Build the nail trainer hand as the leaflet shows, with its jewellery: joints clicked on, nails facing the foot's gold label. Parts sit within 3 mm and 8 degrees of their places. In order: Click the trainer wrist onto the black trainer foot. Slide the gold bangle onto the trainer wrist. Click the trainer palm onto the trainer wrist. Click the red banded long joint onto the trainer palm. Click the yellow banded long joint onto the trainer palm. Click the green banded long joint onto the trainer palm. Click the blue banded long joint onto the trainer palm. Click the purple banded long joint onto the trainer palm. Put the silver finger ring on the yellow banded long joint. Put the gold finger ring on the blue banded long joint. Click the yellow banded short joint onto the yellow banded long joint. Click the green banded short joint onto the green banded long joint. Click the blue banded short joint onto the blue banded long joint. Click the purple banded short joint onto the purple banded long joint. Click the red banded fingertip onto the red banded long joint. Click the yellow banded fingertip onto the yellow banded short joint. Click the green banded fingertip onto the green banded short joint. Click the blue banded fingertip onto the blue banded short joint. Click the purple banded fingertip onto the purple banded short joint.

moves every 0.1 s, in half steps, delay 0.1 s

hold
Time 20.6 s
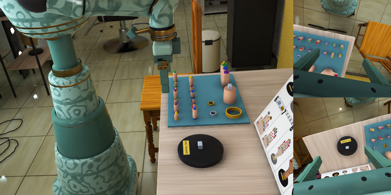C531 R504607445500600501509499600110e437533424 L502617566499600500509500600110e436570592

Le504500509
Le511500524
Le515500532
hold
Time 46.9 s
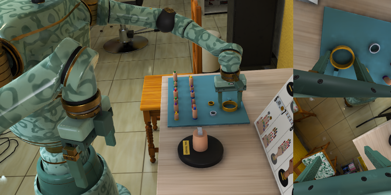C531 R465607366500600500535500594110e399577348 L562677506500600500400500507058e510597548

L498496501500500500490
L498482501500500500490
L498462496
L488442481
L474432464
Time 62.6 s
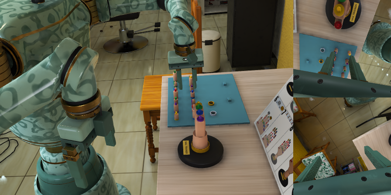C531 R465607366500600500535500594110e399577348 L521638484500600500400500506036e511577556

L484550591
L484552591
L484552591501502502500
L486550591
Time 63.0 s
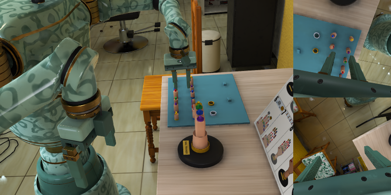C531 R465607366500600500535500594110e399577348 L517649505500600500400500506036e504582574

L485550589
L486548586502500499500
L488538576
L490528559
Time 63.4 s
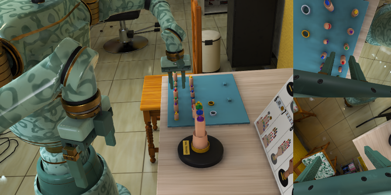C531 R465607366500600500535500594110e399577348 L514660524500600500400500507036e494585590

L494514532
hold
hold
hold
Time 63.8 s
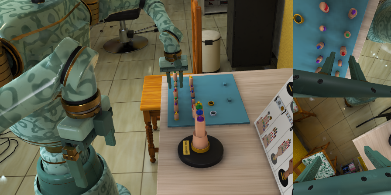C531 R465607366500600500535500594110e399577348 L512664532500600500400500507036e488585596

L497518499
L496538497
L496542497
L497536499
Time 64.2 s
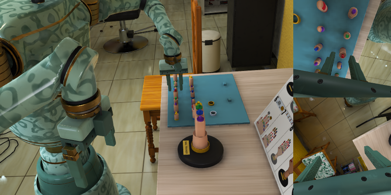C531 R465607366500600500535500594110e399577348 L512668532500600500400500507036e489587594

L497522499
L498510501
hold
L500500500
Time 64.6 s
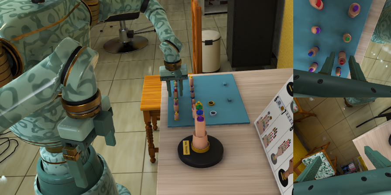C531 R465607366500600500535500594110e399577348 L512674532500600501400500507036e490589593

L500500500500500500464
hold
hold
hold
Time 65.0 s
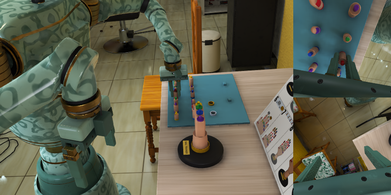C531 R465607366500600500535500594110e399577348 L512674532500600501400500507018e490589593

L500496500
L499478498
L500458496
L504440478
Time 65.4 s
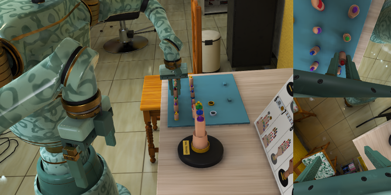C531 R465607366500600500535500594110e399577348 L512671531500600500400500507018e490588594

L508430455
L515432434500500500500
L516438417
L518446409
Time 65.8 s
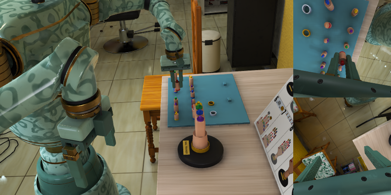C531 R465607366500600500535500594110e399577348 L514657520500600500400500507018e495585589

L521452406500498500500
L520456404
L522460403
L521464401
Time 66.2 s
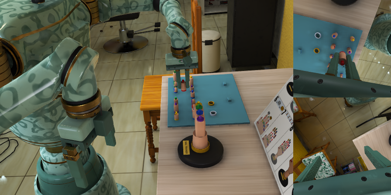C531 R465607366500600500535500594110e399577348 L519646499500600501400500506018e506583571

L521468401
L522470399
L521476401497500499500
L518484417
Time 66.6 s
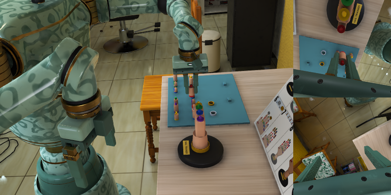C531 R465607366500600500535500594110e399577348 L524640477499600501400499506018e512579550

L514490436
L509496466
hold
hold
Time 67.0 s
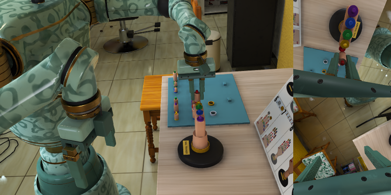C531 R465608366500600500535500594110e399577348 L527638465500600500400500506018e513578535

L499498503
hold
hold
L500514496500498500500
L500526491
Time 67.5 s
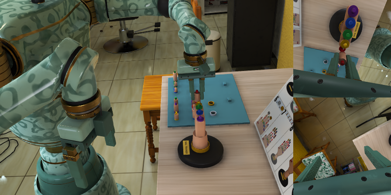C531 R465607366500600500535500594110e399577348 L527638465500600500400500506018e513578536

L501526493
L501520497
L498518501
L498522501
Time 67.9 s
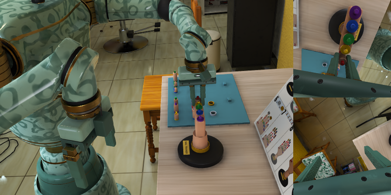C531 R465607366500600500535500594110e399577348 L527643464500600500400500505018e513581534

L500520500
hold
hold
hold
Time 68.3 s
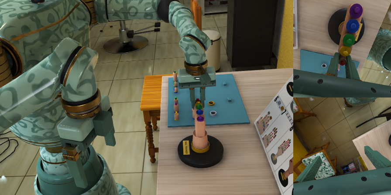C531 R465607366500600500535500594110e399577348 L527645464500600500400500505018e513582534

L500504500
L500500500
hold
L500500500500500500513
hold
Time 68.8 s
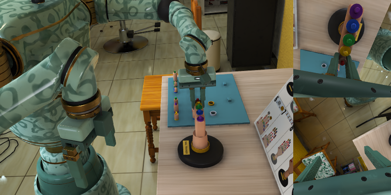C531 R465607366500600500535500594110e399577348 L527645464500600500400500505018e513582534

hold
L498498501
L498494501
L499474503
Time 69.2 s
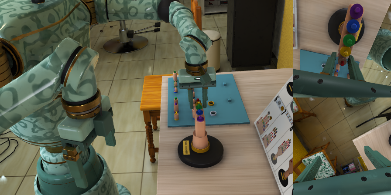C531 R465607366500600500535500594110e399577348 L527645464500600500400500505031e513582534

L499452503
L499450507
L499460516
L501480542
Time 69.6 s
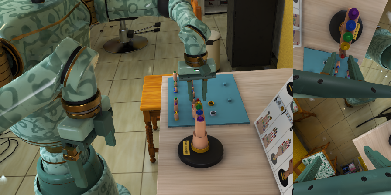C531 R465607366500600500535500594110e399577348 L527637464500600500400500505031e513578535

L504500568
L505516588
L504526595500500500504
L503532597
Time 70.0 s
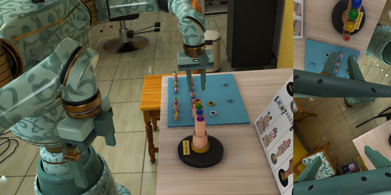C531 R465607366500600500535500594110e399577348 L528636478500600500400500505031e513577548

L503536597
L505536597502502499500
L505538597
L505538597
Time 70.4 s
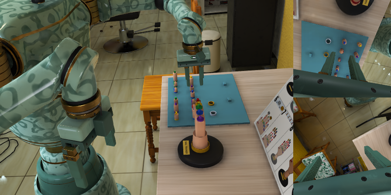C531 R465607366500600500535500594110e399577348 L529644499500600500400500505035e508580568

L503538597
L503536597
L504536595
L505536597501502502500
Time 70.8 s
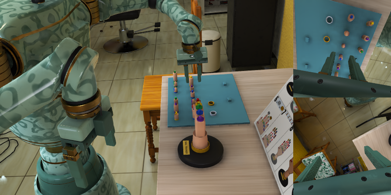C531 R465607366500600500535500594110e399577348 L530653521500600500400500506035e499582584

L503534597
L503530597502500499500
L504528595
L504520581
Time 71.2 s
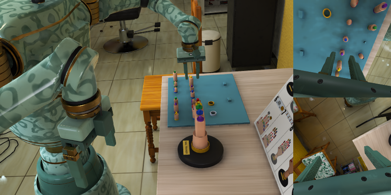C531 R465607366500600500535500594110e399577348 L530660542500600500400500507035e488583596

L504512563
L500504536
hold
hold
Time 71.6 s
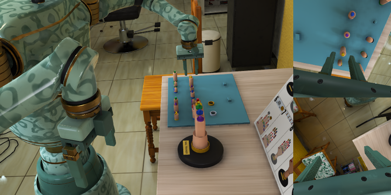C531 R465607366500600500535500594110e399577348 L531663556500600500400500507035e482582602

hold
L504520500
L509542500
L506548499
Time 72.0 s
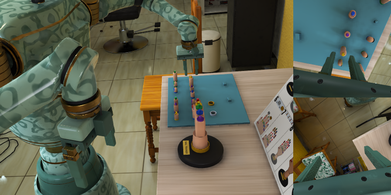C531 R465607366500600500535500594110e399577348 L531665556500600500400500506035e482583601

L502542499
L497526499
L498510501
L500502500
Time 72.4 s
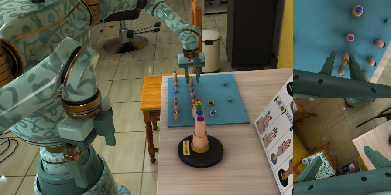C531 R465607366500600500535500594110e399577348 L532674556500600500400500506035e485586599

hold
hold
L498498501500500500466
hold
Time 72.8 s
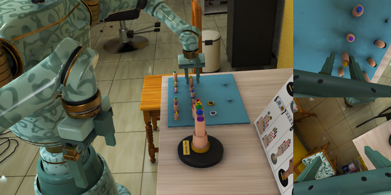C531 R465607366500600500535500594110e399577348 L532674556500600500400500506035e485586599

hold
hold
L500498500
L500482500
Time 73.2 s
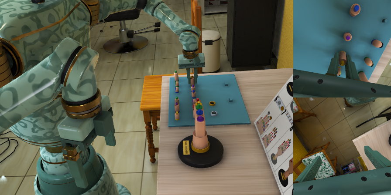C531 R465607366500600500535500594110e399577348 L532674556500600500400500506017e485586599

L500462496
L497444477
L496432453
L495434433
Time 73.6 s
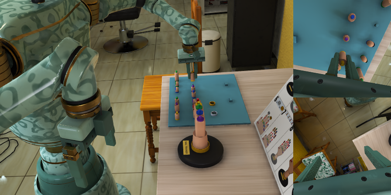C531 R465607366500600500535500594110e399577348 L532665552500600500400500506017e484584600

L494440420
L493444412
L493448409e546486454
L494454406e548484448
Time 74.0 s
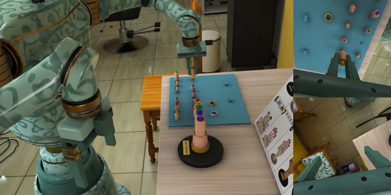C531 R465607366500600500535500594110e399577348 L531652534500600500400500507017e491582594

L493456404
L493460404498498501500
L493462404
L492462403
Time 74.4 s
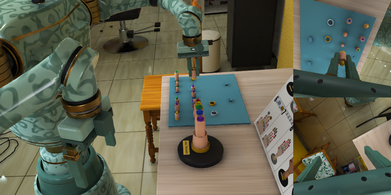C531 R465607366500600500535500594110e399577348 L530643513500600500400500505017e501579581

L492464403
L493466404
L492468403
L492470401
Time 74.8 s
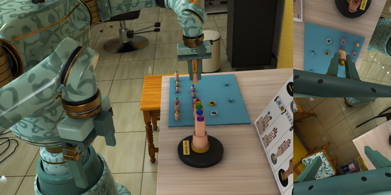C531 R465607366500600500535500594110e399577348 L529635492500600501400499505017e509576563

L493472400
L493474400497498499500
L493478404
L494484420499500498500
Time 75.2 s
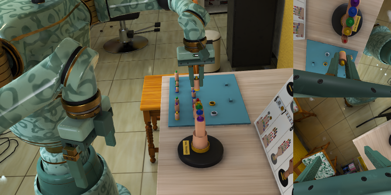C531 R465607366500600500535500594110e399577348 L527629469499600500400499505017e513573542

L495492437
L498496465
hold
hold
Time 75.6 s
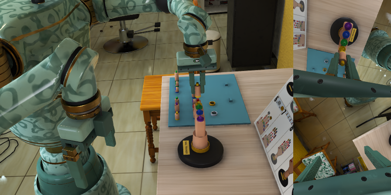C531 R465608366500600500535500594110e399577348 L527628458500600500400500505017e512572528

L499500503
hold
hold
L499514498
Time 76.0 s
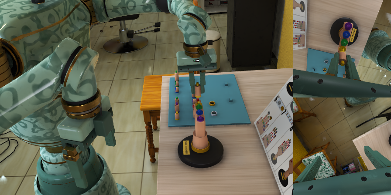C531 R465608366500600500535500594110e399577348 L527628458500600500400500505017e512572528

L500526496
L501524497
L500518500
L498520501
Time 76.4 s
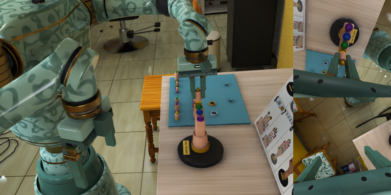C531 R465608366500600500535500594110e399577348 L527632457500600500400500505017e512574528

L498522501
L500520500
hold
hold
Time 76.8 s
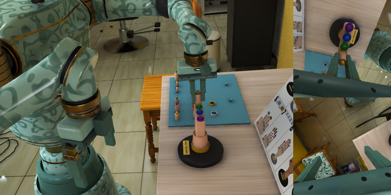C531 R465607366500600500535500594110e399577348 L527635457500600500400500505017e512576528

hold
L498504501
L498500501
hold
L500500500500500500513
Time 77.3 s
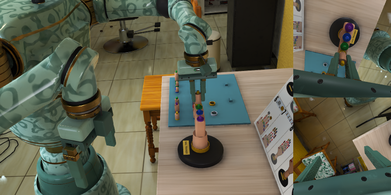C531 R465608366500600500535500594110e399577348 L527634457500600500400500505017e512576528

hold
hold
L498498501
L499494503
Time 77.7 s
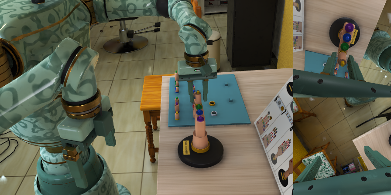C531 R465607366500600500535500594110e399577348 L527635457500600500400500505030e512576527

L499472503
L499450503
L497444508
L496452518
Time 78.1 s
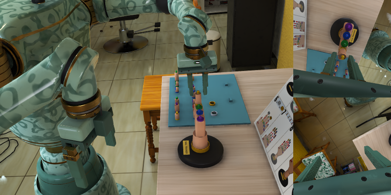C531 R465607366500600500535500594110e399577348 L527627458500600500400500505030e512572528

L494474546
L493496573
L492514590
L491526597501500502505e496524592
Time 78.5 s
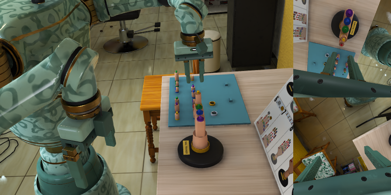C531 R465607366500600500535500594110e399577348 L526623469501600500400501505030e513569538

L490534598
L490538598500502500500
L490540598
L489540596
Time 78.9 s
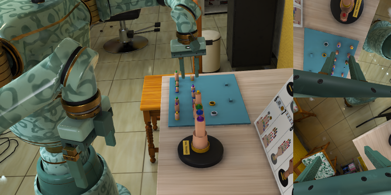C531 R465607366500600500535500594110e399577348 L524631491501600499400501506035e511574559

L491542595
L491542595
L491542595503500501500
L491542595
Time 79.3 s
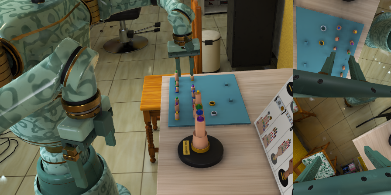C531 R465607366500600500535500594110e399577348 L521640512500600499400500506035e502578579

L490542593
L490542593
L491540595
L491540595500502500500
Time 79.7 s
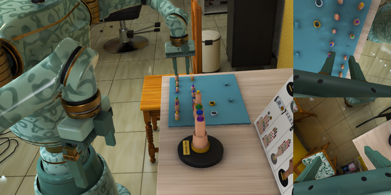C531 R465607366500600500535500594110e399577348 L519650532500600500400500506035e490580594

L491538595
L491536595
L491534595
L491530595502500499500
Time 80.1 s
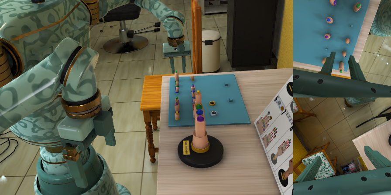C531 R465607366500600500535500594110e399577348 L517658553500600499400500507035e476580606

L490520582
L494510562
L498504535
hold
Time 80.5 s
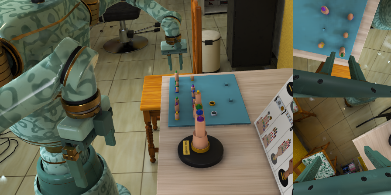C531 R465607366500600500535500594110e399577348 L515662569500600500400500507035e465578611

hold
L500500500
L500498500
L500488500
L503482501
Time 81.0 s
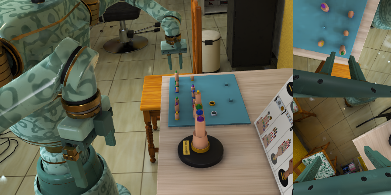C531 R465607366500600500535500594110e399577348 L515662570500600500400500507035e464578612

L507496501
L511514499
L507514501
hold
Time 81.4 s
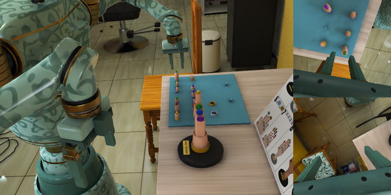C531 R465607366500600500535500594110e399577348 L517662570500600500400500507035e465578611

L498498501
hold
L500504500
L500524500
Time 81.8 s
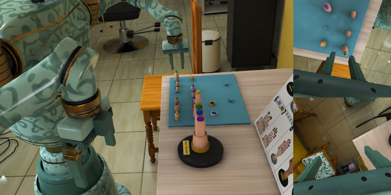C531 R465607366500600500535500594110e399577348 L517662570500600500400500507035e466578611

L500544500
L499550498
L499546498
L500528500500500500500
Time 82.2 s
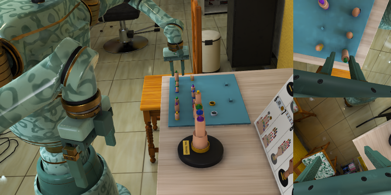C531 R465607366500600500535500594110e399577348 L517671570500600500400500507035e469580610

L498512501
hold
L500500500
hold
L500498500500500500465
hold
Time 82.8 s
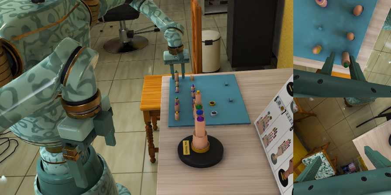C531 R465607366500600500535500594110e399577348 L517674570500600500400500507035e470581609

hold
L500500500
L499490498
L499472498
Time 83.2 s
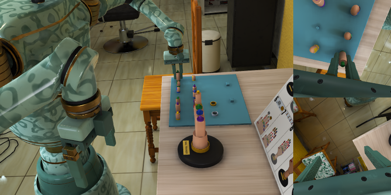C531 R465607366500600500535500594110e399577348 L517674570500600500400500507017e470581609

L501454484
L502442461
L503436440
L504436426
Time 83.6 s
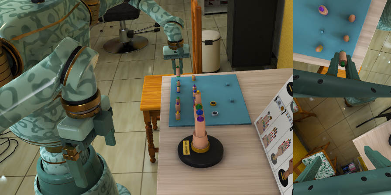C531 R465607366500600500535500594110e399577348 L517665566500600500400500507017e469579609

L505438419
L506440416e551494472
L507440413e559492461
L506442411
